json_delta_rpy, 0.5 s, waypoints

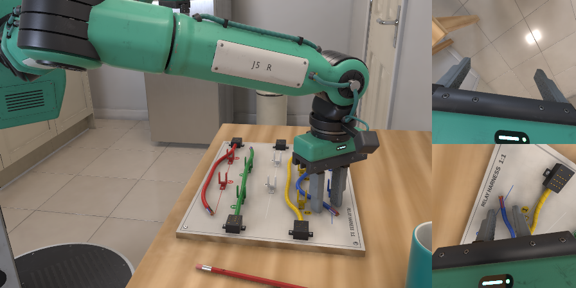R 396 -769 14, 1 1 -100, -99 15 -1, 29. L 496 -70 216, 0 0 -100, 0 100 0, 110. Camera -61 -1166 361, 49 79 -38, 84 -54 -4

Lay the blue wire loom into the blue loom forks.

{"right": {"position": {"x": 0.0, "y": -0.2, "z": 0.0}, "rotation": {"roll": 0.1, "pitch": 0.1, "yaw": -0.5}, "grip": 0.00}, "left": {"position": {"x": 0.0, "y": 0.0, "z": -0.1}, "rotation": {"roll": -0.1, "pitch": -0.1, "yaw": 0.0}}}
